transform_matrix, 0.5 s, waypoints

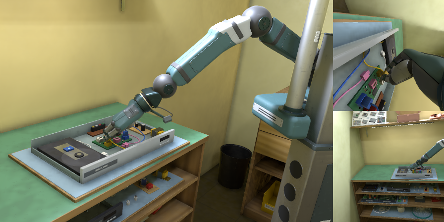R 52 747 53, 46 40 -79, -66 75 0, 4, tips 15 33 124, 15 61 125, 7 44 68. Base. Camera -882 891 490, 89 -31 -33, -29 -95 10
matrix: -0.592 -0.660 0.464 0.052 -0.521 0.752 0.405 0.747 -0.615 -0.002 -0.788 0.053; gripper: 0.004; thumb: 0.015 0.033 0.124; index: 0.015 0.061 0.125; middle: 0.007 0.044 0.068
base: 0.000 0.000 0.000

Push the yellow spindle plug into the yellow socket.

matrix: -0.580 -0.666 0.469 0.051 -0.525 0.746 0.409 0.746 -0.623 -0.009 -0.782 0.046; gripper: 0.001; thumb: 0.015 0.037 0.124; index: 0.016 0.058 0.125; middle: 0.007 0.044 0.069
